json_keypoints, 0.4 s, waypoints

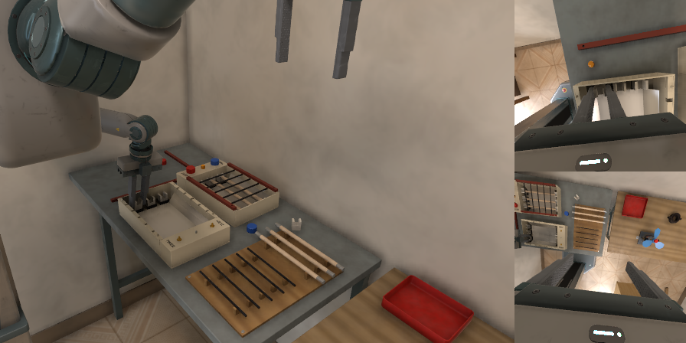R 435 -290 584, 0 0 -100, 0 -100 0, 128. L 348 306 35, -9 12 -99, 100 1 -9, 27. Base. Camera -103 -767 725, 60 66 -45, 76 -65 5
{"right": {"points": [434.9, -289.8, 704.0, 434.7, -215.8, 584.0, 434.7, -363.8, 583.9]}, "left": {"points": [359.0, 291.1, 153.2, 371.6, 306.1, 32.5, 324.8, 305.5, 36.7]}, "base": [0.0, 0.0, 0.000]}

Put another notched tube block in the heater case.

{"right": {"points": [434.6, -289.1, 704.1, 434.4, -215.1, 584.1, 434.4, -363.1, 584.1]}, "left": {"points": [344.6, 309.8, 145.7, 355.0, 309.5, 25.7, 335.0, 309.4, 25.7]}}
